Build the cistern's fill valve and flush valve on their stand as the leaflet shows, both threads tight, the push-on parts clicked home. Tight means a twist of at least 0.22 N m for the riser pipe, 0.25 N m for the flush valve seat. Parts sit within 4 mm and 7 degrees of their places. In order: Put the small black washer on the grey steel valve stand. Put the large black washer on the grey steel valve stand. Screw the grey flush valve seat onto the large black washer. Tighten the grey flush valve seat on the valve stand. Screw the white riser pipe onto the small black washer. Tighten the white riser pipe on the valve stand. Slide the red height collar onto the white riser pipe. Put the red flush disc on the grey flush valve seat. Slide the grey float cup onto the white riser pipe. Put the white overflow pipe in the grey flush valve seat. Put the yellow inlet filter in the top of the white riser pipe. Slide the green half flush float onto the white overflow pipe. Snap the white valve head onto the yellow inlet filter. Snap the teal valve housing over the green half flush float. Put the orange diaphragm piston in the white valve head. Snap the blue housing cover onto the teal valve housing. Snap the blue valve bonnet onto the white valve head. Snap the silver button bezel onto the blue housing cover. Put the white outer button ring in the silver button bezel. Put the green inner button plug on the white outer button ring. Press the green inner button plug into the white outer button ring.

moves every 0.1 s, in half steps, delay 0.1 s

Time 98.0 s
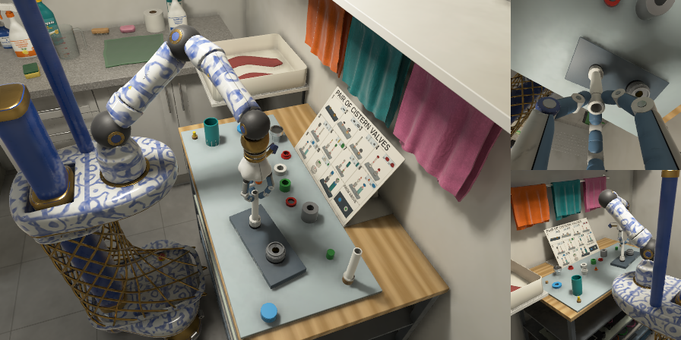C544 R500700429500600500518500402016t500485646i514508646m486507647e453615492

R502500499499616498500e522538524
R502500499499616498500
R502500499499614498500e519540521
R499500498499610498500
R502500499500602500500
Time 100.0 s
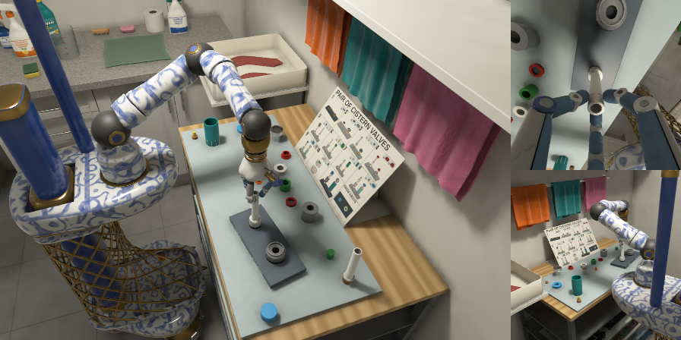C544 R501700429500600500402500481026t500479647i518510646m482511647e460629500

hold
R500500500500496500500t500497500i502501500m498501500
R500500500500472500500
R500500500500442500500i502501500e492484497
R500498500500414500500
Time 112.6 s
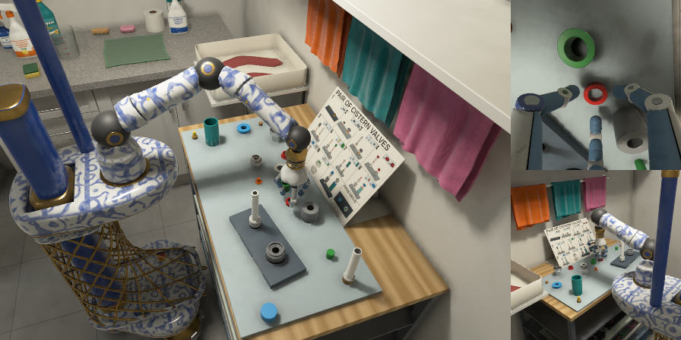C544 R532734456500600500584500445051t500467646i529517646m471517647e468640494

R498518501
R500512500
Re503510503
hold
R500500500
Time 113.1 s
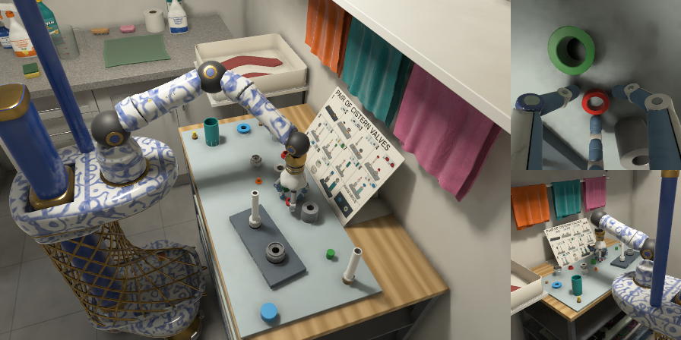C544 R532738457500600500584500445051t500467646i529517646m471517647e468642495

Rt500502500i498499500m503499500
Rt500505500i496498500m505498500
Rm504497500
Rt500505500i496498500m504497500
Rt500505500i496498500m504497500
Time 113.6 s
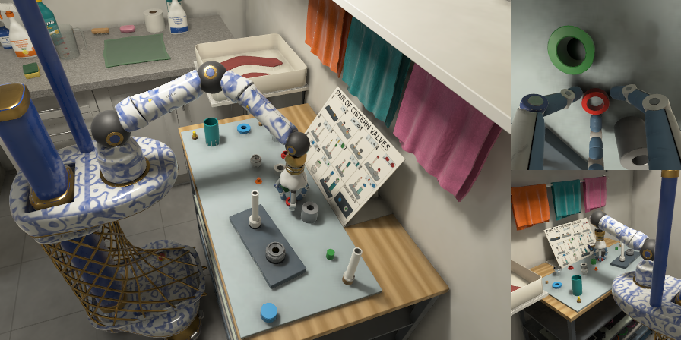C544 R532738457500600500583500445042t500472646i526515646m475514647e468642495

Rt500505500i496498500m505498500
Rt500505500i496498500m505498500
Rt500505500i496498500m505497500
Rt500501500i499499500m502499499
Rt500504498i494496497m507496496
Rt500508496i489493495m512493494
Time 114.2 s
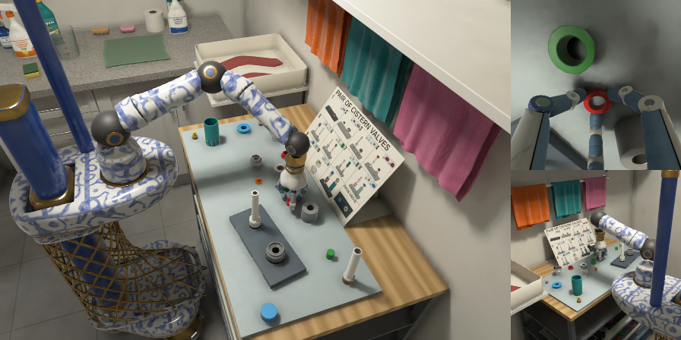C544 R532737457500600500583500445033t500477647i522513647m479512647e468642495

Rt500511495i486492493m514492493
Rm513493494
hold
Rt500509496i487492494
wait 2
R499480498
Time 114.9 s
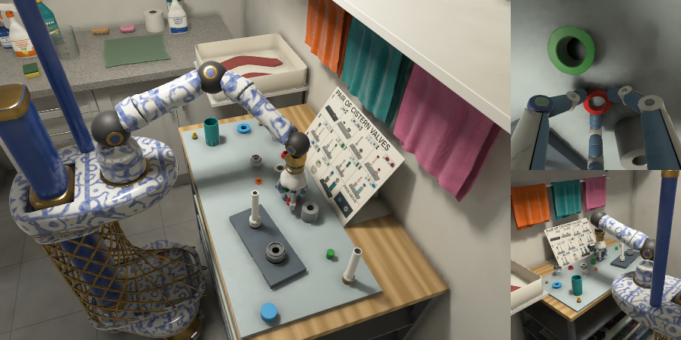C544 R532738457500600500584500445031t500478646i521512646m480511646e468642495

R497458497
R490436491
R485420482
R477410474e477450496
R471410468e474450495
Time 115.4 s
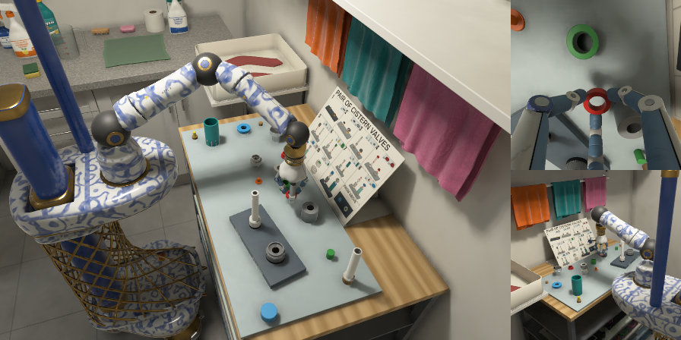C544 R529722454501600500584500445031t500478646i521512646m480511646e463630494

R464412462e473448491
R460416457
R457420454
R454426451
R449432444
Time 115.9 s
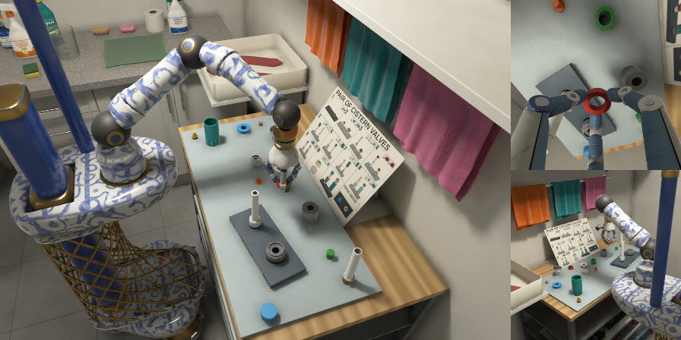C544 R519699442501600500584499445031t500478646i521512646m480511646e455616490

R445442440
R444460438e481474479
R444478438499500503500
R456496450
R468506467
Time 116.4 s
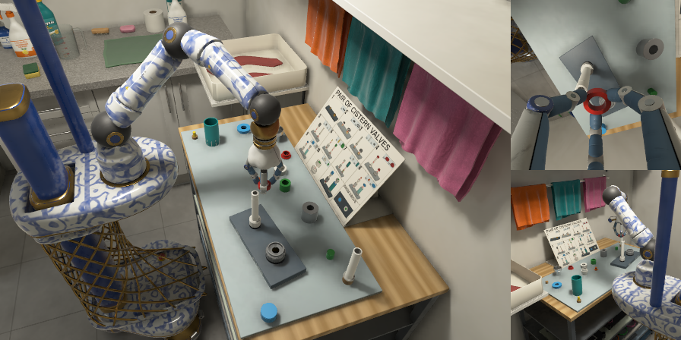C544 R504688426500600500584500445031t500478646i521512646m480511646e449608484

R482508481
R489506489
R495504493
hold
hold
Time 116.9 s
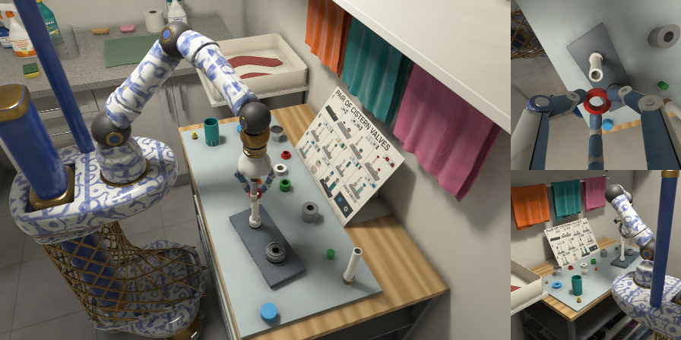C544 R500689422500600500584500445031t500478646i521512646m480511646e449607483

hold
R501502513
R500506523
R498508529
R500510528
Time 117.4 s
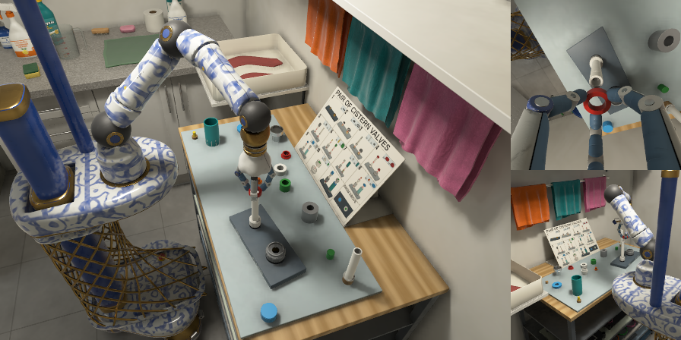C544 R500691426500600500584500445031t500478646i521512646m480511646e448607485

R501512521m513494495
R501512513
R500514504
R500514500
R500514500
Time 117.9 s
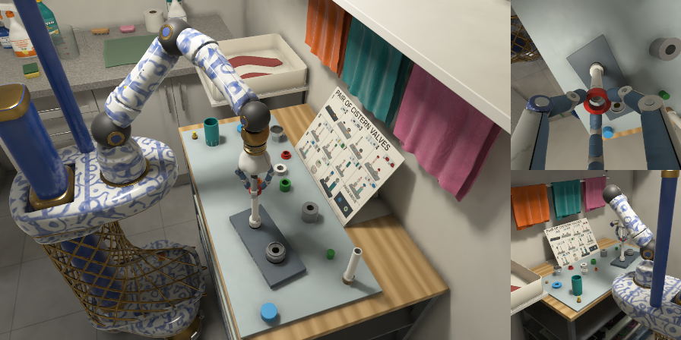C544 R500694429500600500584500445031t500478646i522512646m480512646e448608487

R500512500
hold
R500502500
hold
hold
R500508500e506506504
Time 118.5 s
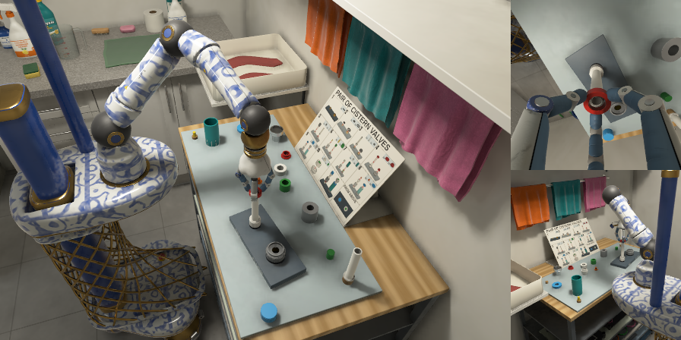C544 R500696429500600500584500445031t500478646i522512646m480512646e449608487

R500516500e508510505
R500526500e511510502
R499536498e513512499
R499548498e516516498
R500554500e519520499
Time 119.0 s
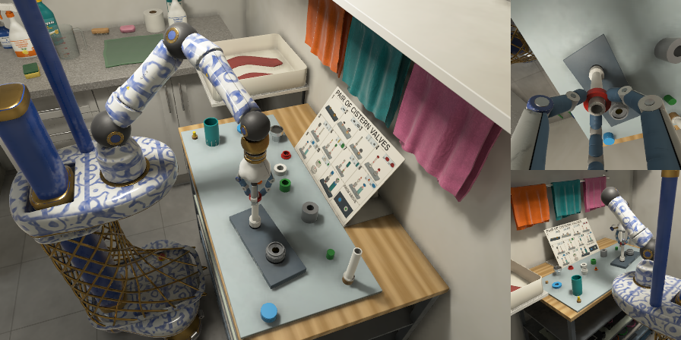C544 R500703429500600500584500445031t500478646i522512646m480512646e452612487

R500554500e519520499
R500552500e518520497
R501542502e515518499
R500532500
R500522500
